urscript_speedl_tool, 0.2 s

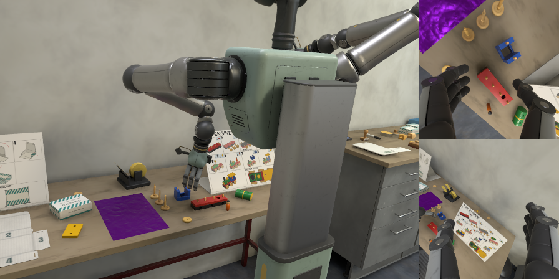R 304 73 1483, -73 48 49, 35 -36 87, 126, tips 0 -75 145, 23 74 147, 0 74 147, -23 74 147. L -30 541 1251, -14 98 17, 21 -14 97, 80, tips 0 54 145, 23 -45 147, 0 -44 146, -23 -45 147. Base. Camera 669, 2 28 96, 100 -7 0

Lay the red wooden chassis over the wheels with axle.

speedl(in_tool([0.001, -0.001, 0.001, 0.00, 0.00, 0.00]), a=5) # right
rq_move(0) # right
set_thumb([0.000, 0.000, 0.000]) # right
set_index([0.000, 0.000, 0.000]) # right
set_middle([0.000, 0.000, 0.000]) # right
set_ring([0.000, 0.000, 0.000]) # right
speedl(in_tool([-0.093, 0.040, 0.036, 0.31, -0.26, -1.26]), a=5) # left
rq_move(119) # left
set_thumb([0.000, -0.023, 0.001]) # left
set_index([0.000, 0.000, 0.000]) # left
set_middle([0.000, 0.015, 0.000]) # left
set_ring([0.000, 0.000, 0.000]) # left
set_base([0.000, 0.000, 0.00])
